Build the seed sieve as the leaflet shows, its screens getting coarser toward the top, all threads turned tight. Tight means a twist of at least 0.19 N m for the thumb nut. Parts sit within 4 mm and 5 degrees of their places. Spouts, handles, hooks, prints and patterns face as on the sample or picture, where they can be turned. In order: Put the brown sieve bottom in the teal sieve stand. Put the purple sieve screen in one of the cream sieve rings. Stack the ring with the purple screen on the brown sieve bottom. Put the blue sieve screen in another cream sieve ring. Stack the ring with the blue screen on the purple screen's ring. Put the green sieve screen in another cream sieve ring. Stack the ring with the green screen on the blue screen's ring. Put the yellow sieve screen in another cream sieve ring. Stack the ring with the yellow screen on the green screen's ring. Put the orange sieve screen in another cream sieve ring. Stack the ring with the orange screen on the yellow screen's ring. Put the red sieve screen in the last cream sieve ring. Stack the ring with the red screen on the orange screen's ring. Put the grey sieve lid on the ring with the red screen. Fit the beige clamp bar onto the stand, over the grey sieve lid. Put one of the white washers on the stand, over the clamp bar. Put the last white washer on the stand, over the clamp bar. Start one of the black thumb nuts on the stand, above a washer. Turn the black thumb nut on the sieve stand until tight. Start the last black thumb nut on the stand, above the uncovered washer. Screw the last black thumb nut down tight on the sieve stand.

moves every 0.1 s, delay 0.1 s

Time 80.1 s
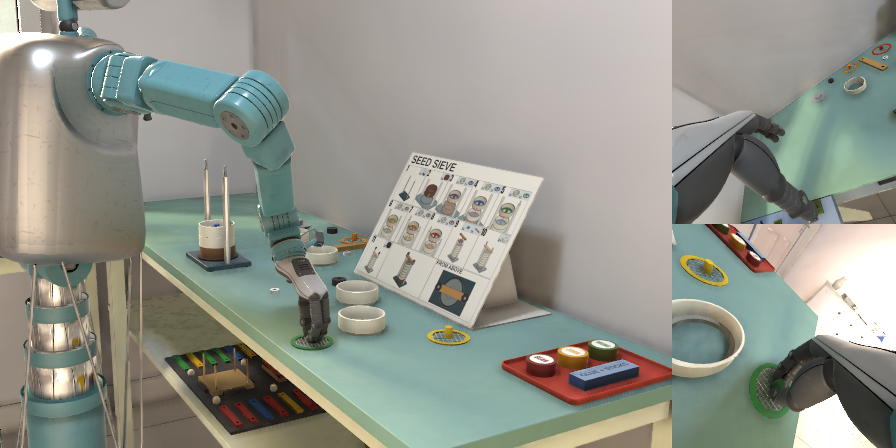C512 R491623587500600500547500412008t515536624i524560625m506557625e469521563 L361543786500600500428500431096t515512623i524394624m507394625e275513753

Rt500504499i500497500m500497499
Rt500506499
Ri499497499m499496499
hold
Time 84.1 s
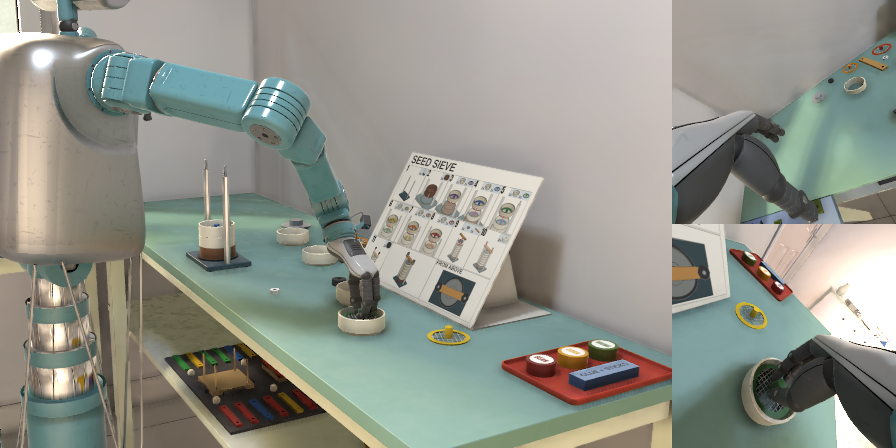C512 R514620605500600500547500412007t515535624i524558625m506557626e477525578 L361543786500600500428500431096t515512623i524394624m507394625e275513753

hold
R500501500
hold
R500500500
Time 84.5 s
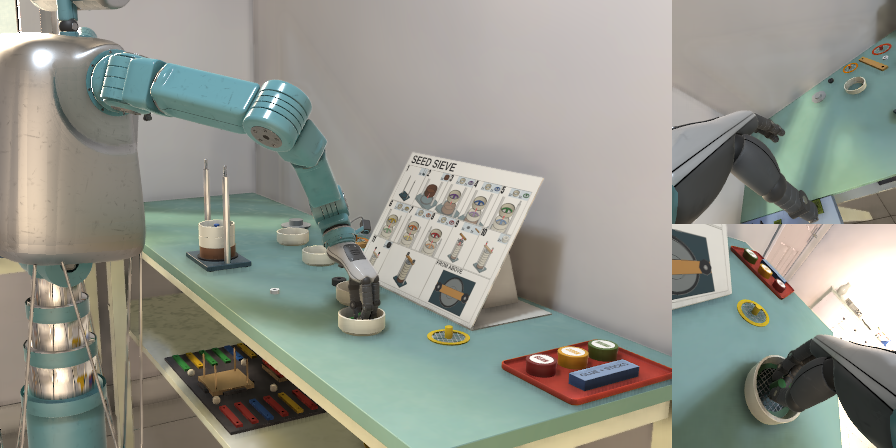C512 R514621605500600500547500412007t515535624i524558625m506557626e478525578 L361543786500600500428500431096t515512623i524394624m507394625e275513753

Rt500505499
Rt500502500i500499500m500499500
R500499500t500499500i500501500m500501500
hold
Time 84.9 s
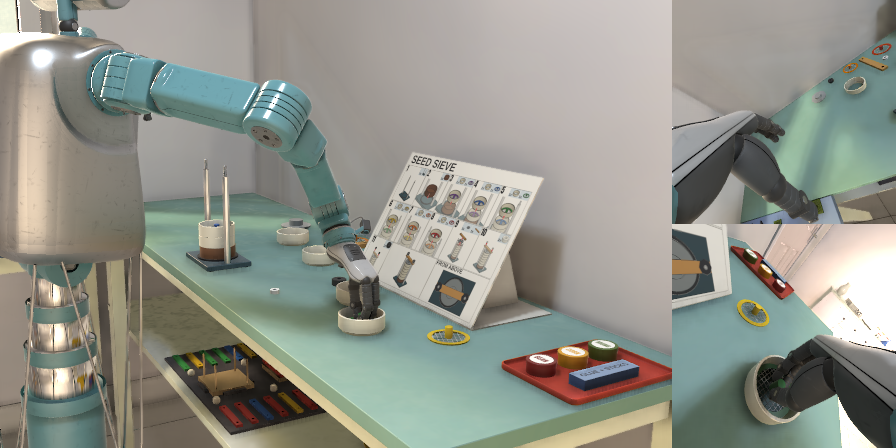C512 R514620605500600500547500412008t514534624i524558625m506557626e478525578 L361543786500600500428500431096t515512623i524394624m507394625e275513753

R500498500t500498500i500502500m500502500
R500495500t500498500i500503500m500503500
R500490500t500495500i500505500m500506500
R500486500t500490500i500510500m500512500
